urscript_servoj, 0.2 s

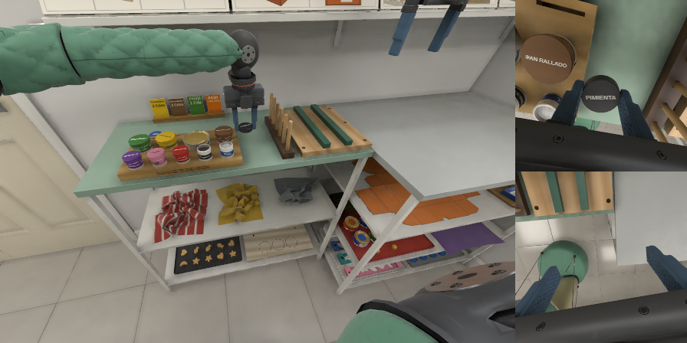R joints 16 119 5 115 125 -96 25, 504 -542 309, 0 0 -100, 0 -100 0, 110. L joints 105 11 -95 96 104 -86 76, 688 -188 84, 1 0 -100, -14 -99 0, 45. Torso joints 482. Base. Camera 138 -35 398, 70 -25 -67, -34 -94 0
servoj([0.2763, 2.0745, 0.0902, 2.0148, 2.1753, -1.6815, 0.4309]) # right
rq_move(0) # right
servoj([1.8325, 0.1934, -1.6530, 1.6778, 1.8079, -1.5061, 1.3285]) # left
rq_move(152) # left
set_torso([0.482])
set_base([0.000, 0.000, 0.0000])

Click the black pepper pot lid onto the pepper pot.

servoj([0.2748, 2.0738, 0.0893, 2.0145, 2.1737, -1.6808, 0.4303]) # right
servoj([1.8472, 0.2794, -1.6452, 1.7747, 1.8232, -1.5177, 1.3401]) # left
rq_move(172) # left
set_base([0.000, 0.000, -0.0004])
